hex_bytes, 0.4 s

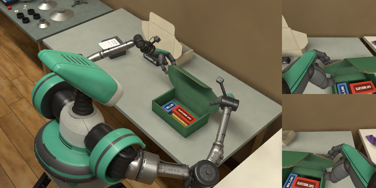R 360 1101 1138, -43 75 50, 84 14 52, 43, tips 15 18 124, 24 76 125, 6 76 125, -10 40 66, -21 39 60. L 158 1099 1379, 41 75 -52, -67 -14 -73, 42, tips 15 -18 124, 24 -75 125, 6 -76 125, -10 -41 66, -21 -40 59. Base. Camera 2066, 1 68 73, 100 -1 0

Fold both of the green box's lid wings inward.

800800800800800800B227FF85F80080178C7FF800793800800800800800800800800800800800800800B248007A480080085D7FB8008727FF800800800800800800800800800
